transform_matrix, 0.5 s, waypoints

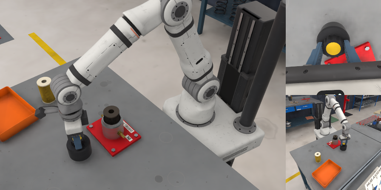R 561 19 85, 0 -1 -100, -19 -98 1, 45. Base. Camera 641 642 846, -33 -65 -69, -89 46 0
matrix: 0.981 -0.194 0.005 0.561 -0.194 -0.981 -0.006 0.019 0.006 0.005 -1.000 0.085; gripper: 0.045
base: 0.000 0.000 0.000

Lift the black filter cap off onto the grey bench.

matrix: 0.981 -0.194 0.007 0.560 -0.194 -0.981 -0.006 0.019 0.008 0.005 -1.000 0.071; gripper: 0.035
